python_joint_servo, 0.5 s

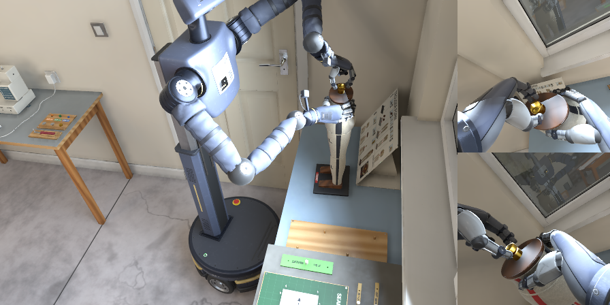R joints 47 16 -78 98 -15 -29 147, 509 190 480, 4 98 -20, 100 -4 0, 85, tips 15 -5 125, 21 94 126, 4 96 126, -12 100 122, -28 105 101. L joints 121 42 -123 122 68 -81 113, 506 211 540, 0 -1 -100, -83 -55 0, 32, tips 15 -23 124, 24 -71 126, 6 -71 126, -10 -40 66, -21 -40 59. Torso joints 863. Base. Camera 831 -1106 1477, -42 61 -68, 88 44 -15
right.servo_j([0.814, 0.276, -1.354, 1.715, -0.256, -0.511, 2.573])
right.gripper.move(0.085)
right.move_thumb(0.015, -0.005, 0.125)
right.move_index(0.021, 0.094, 0.126)
right.move_middle(0.004, 0.096, 0.126)
right.move_ring(-0.012, 0.100, 0.122)
right.move_little(-0.028, 0.105, 0.101)
left.servo_j([2.118, 0.741, -2.149, 2.131, 1.187, -1.420, 1.980])
left.gripper.move(0.032)
left.move_thumb(0.015, -0.023, 0.124)
left.move_index(0.024, -0.071, 0.126)
left.move_middle(0.006, -0.071, 0.126)
left.move_ring(-0.010, -0.040, 0.066)
left.move_little(-0.021, -0.040, 0.059)
torso.move(0.863)
base.move(0.000, 0.000, 0.000)

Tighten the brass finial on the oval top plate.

right.servo_j([0.814, 0.276, -1.355, 1.712, -0.254, -0.510, 2.575])
right.gripper.move(0.070)
right.move_thumb(0.016, 0.027, 0.126)
right.move_index(0.021, 0.077, 0.127)
right.move_middle(0.003, 0.087, 0.126)
right.move_ring(-0.013, 0.093, 0.123)
left.servo_j([2.029, 0.448, -2.129, 1.719, 1.715, -1.793, 2.756])
left.gripper.move(0.021)
left.move_thumb(0.015, -0.031, 0.124)
left.move_index(0.024, -0.064, 0.125)
left.move_middle(0.006, -0.065, 0.125)
left.move_ring(-0.010, -0.041, 0.066)
